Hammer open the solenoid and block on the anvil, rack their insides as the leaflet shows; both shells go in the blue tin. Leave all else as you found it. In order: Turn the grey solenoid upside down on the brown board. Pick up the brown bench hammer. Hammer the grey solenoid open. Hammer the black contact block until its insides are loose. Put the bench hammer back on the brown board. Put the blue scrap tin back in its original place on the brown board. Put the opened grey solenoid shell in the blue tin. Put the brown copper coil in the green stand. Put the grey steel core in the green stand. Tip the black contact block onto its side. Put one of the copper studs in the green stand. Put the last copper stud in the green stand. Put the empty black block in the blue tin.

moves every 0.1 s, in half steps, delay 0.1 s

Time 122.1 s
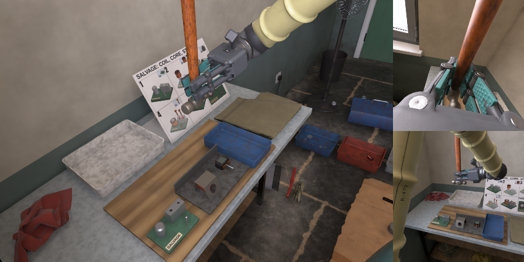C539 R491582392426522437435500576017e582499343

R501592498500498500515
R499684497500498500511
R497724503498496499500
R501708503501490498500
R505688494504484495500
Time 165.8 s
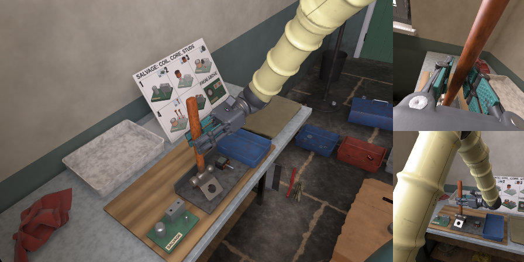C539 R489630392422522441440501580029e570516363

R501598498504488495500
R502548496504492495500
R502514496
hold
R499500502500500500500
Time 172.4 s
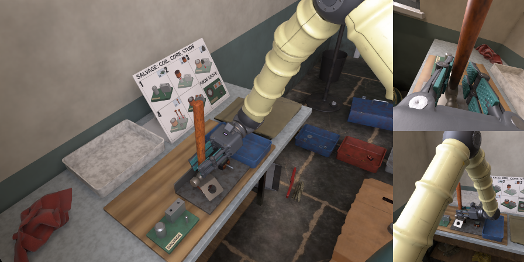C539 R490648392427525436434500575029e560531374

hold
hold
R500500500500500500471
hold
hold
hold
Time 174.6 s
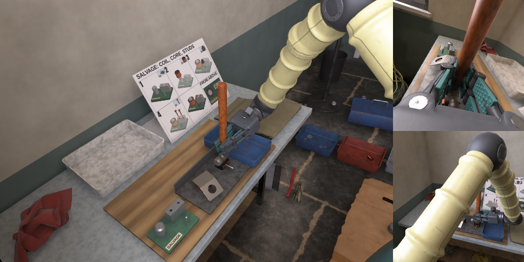C539 R508652416430523433431500572017e571540389

R498460499
R498412499
R499358497
R496324498
R496308500500500500500e544402417
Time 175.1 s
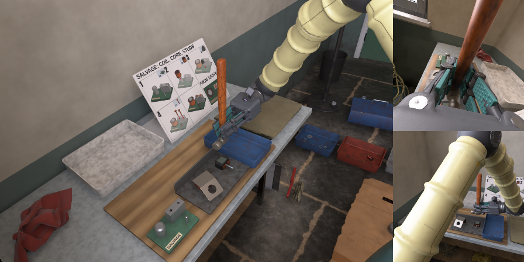C539 R508629416429524433431501573017e573529381

R496312500499502502500
R498350499
R498398499
R496450500
R497484501
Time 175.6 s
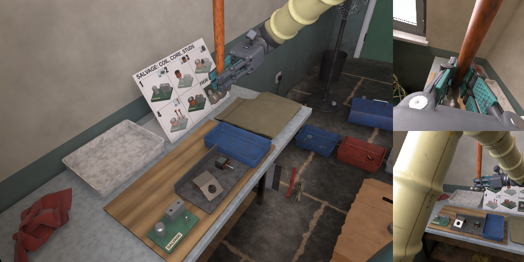C539 R507590416429524434432500573017e582509361

hold
hold
R500598500500500500514
R501698498501498498511
R498736504499496497500
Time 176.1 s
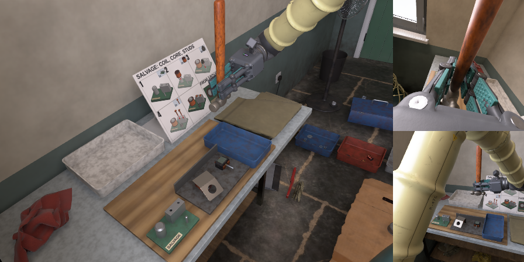C539 R507603415429523434432500573028e581511364

R502708501501490498500
R505666494503486499500e460604579
R504614495505486498500e473576551
R503572499503490497500
R501530498
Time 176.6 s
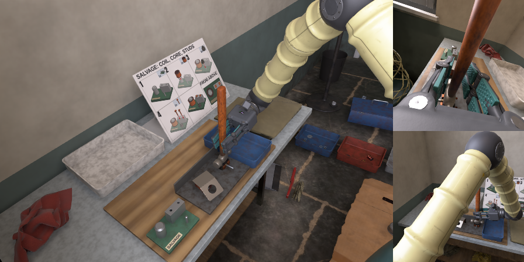C539 R507649416437524427424500565029e569539388

hold
hold
hold
R500500500501500498471
hold
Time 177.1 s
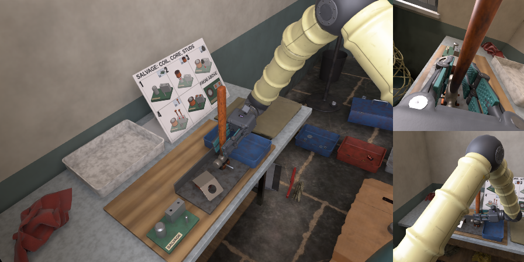C539 R507652416437525426424501565029e568542389

hold
hold
hold
hold
R500458500
R500412500
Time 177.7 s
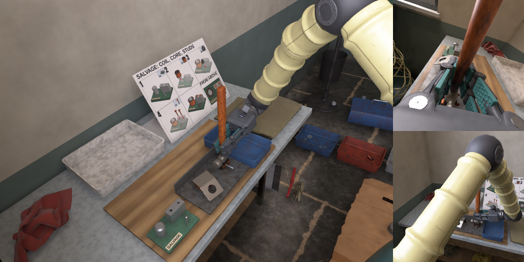C539 R507652415437526426424501565018e568542389

R500354500502502501500
R499316502499506502500
R500302504499508502500
R500310504499506502500e551414422
R498348504499504502500e542438440
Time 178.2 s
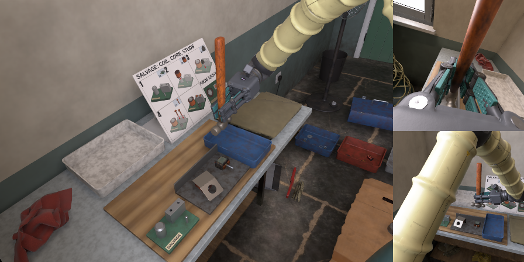C539 R507612416434526429427501568018e576519371

R499396502499504502500e529460460
R499448502
R499482502
hold
hold
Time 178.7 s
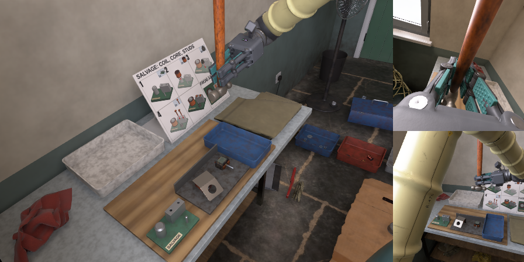C539 R507587417432526431429500570018e582509361

R501602498500500500515
R501704498500500500511
R498742504498498499500
R501714503500494500500
R505674494503490499500
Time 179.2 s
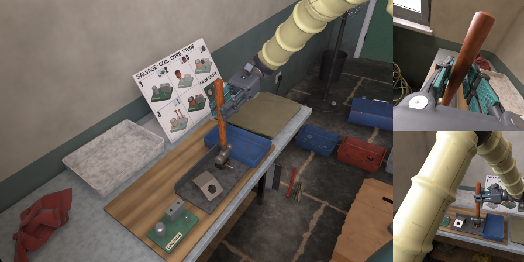C539 R507622417433525430428501569029e574524376

R502620495501492498500
R501574498501494498500
R501532498
hold
hold
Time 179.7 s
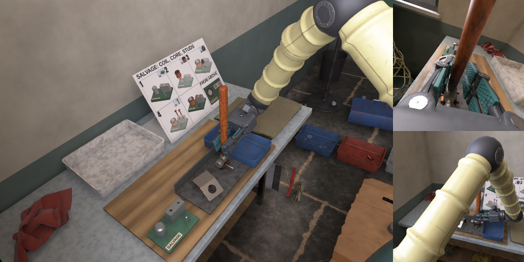C539 R508652417438525426424500565029e567543389

hold
R500500500500500500471
hold
hold
hold
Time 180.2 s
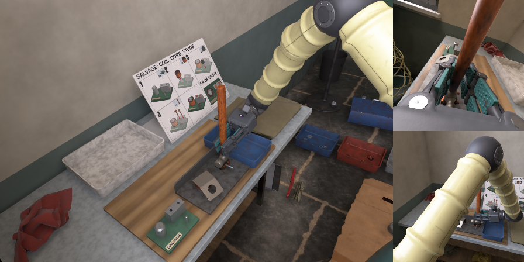C539 R508652416438525426424500565018e567543389

R500498500
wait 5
R500496500
Re506498501
hold
hold
R498458499
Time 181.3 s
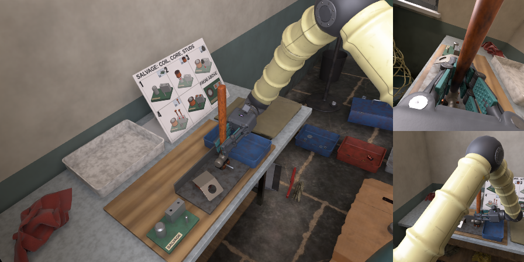C539 R508652417438525426424500565018e568542389

R498410499500502500500
R499356497500506500500
R496318498500510500500
R496300500500514500500e552388409
R495310498499514502500
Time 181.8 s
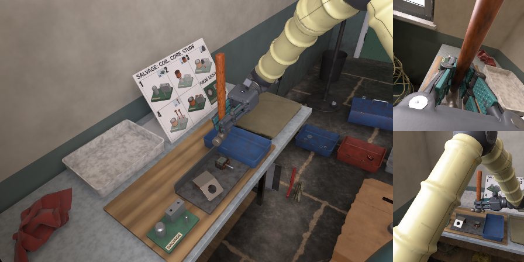C539 R507623417434526429427501568018e573524376

R496346500498512504500
R497396501499508502500
R497448501
R499482502
hold
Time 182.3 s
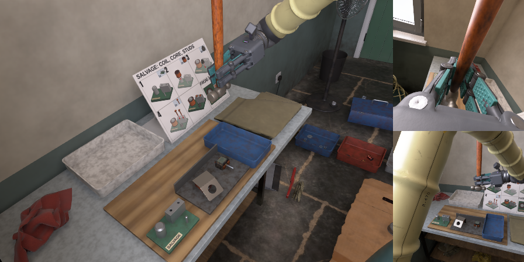C539 R506588416428526436433500575018e582507358

hold
hold
hold
R499500497
hold
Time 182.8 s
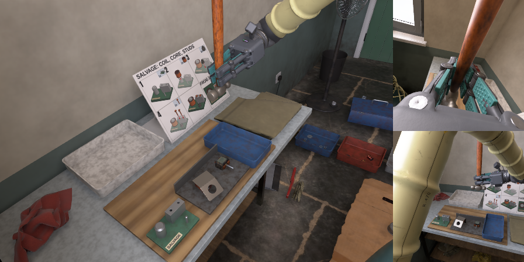C539 R506588416428525436433500575018e582507359

hold
hold
R500598500500500500514
R501696498500498500511
R499736502497494501500
R502712501498490499500
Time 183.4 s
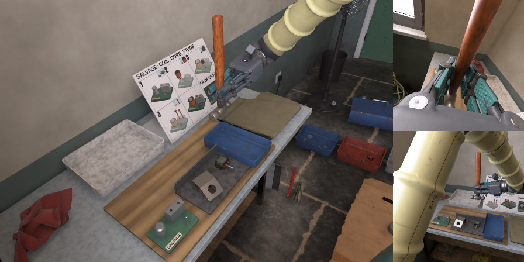C539 R506608416428525435433500574030e577515368

R507676494501484498500
R505622494503484497500
R502580496503486499500e482556536
R503532497
R503508499
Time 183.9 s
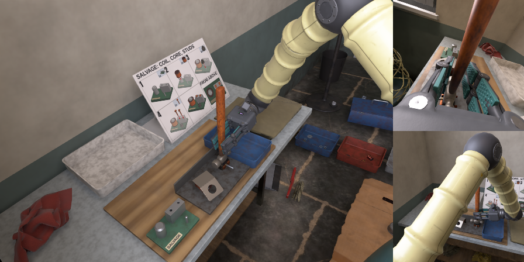C539 R507651416437525426424500565029e567541388

R501498498501500498500
hold
R498498499501500498471
hold
hold
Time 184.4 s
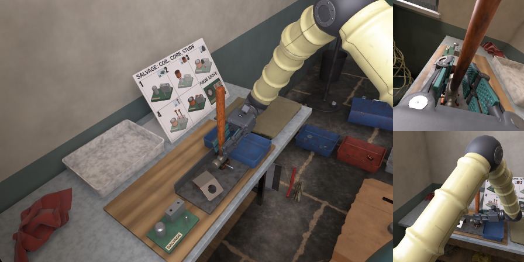C539 R507652416438526426423501564027e567542388

R500500500
hold
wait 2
R500494500
R500460500
R500414500
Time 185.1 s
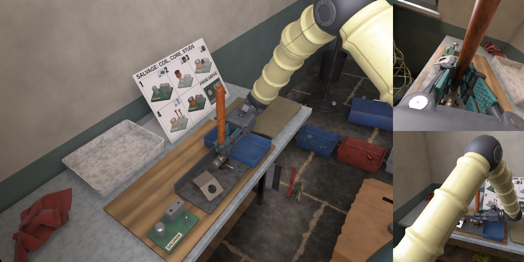C539 R507651416438526426424501564018e567542388

R500356500500498500500
R499314502499496502500
R499298506499494502500
R499308506e551424440
R498350504499496502500e580444474
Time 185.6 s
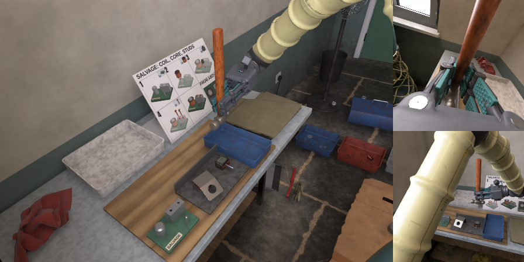C539 R507607417440527424422501562018e574521372

R501392503e599466505
R503444503e567486513
Re525498509
hold
R498500499
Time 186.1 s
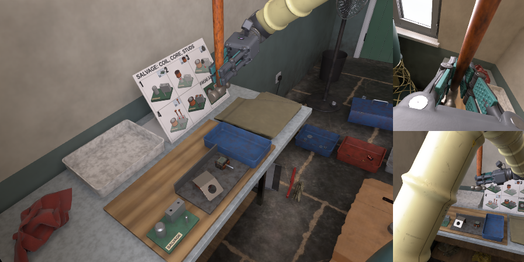C539 R507587417441526424421500561018e590512369

hold
hold
hold
R500498500
R502498501
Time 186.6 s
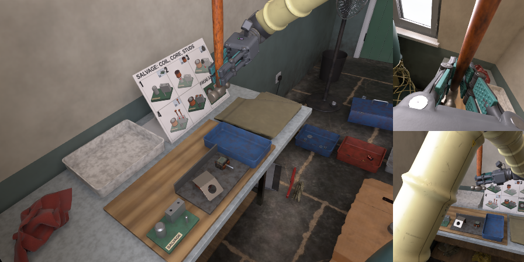C539 R507587417441526424421500561018e590512369

hold
hold
hold
R501610498500500500514
R501720498500500500511e455588585
R497756501e452612601
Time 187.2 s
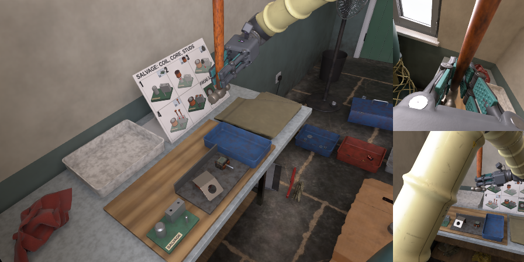C539 R508595417441526424421500561021e588515372

R498718499500504500500e460606585
R500664489502506501500
R499608488503506499500
R500566496
R501528498501502498500
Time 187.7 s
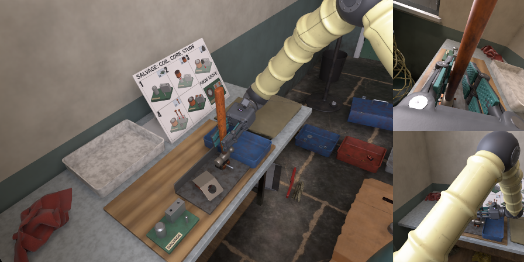C539 R507646416439524425422500563029e579540393

R501504498501502498500
R499496497
hold
hold
hold
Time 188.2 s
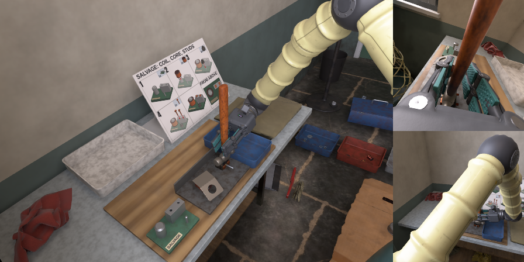C539 R507652416438525426424501565029e578542394

R498498499
hold
hold
hold
R500500500500500500471
hold
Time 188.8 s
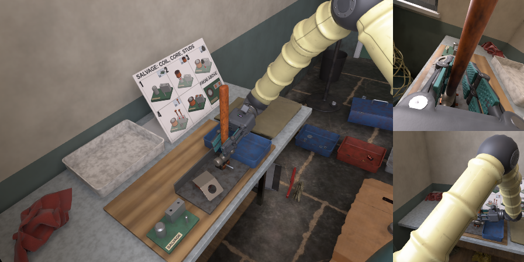C539 R507652416438525426424501565029e578542394

hold
hold
hold
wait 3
R498458499
R498410499
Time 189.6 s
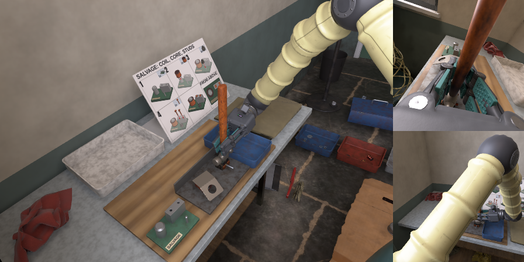C539 R507652416438525426424501565017e578542394

R497352497502496501500e528416442
R496312494502494501500e537404429
R495296496500494500500e538404421
R495304496500492500500e535422428
R495346496
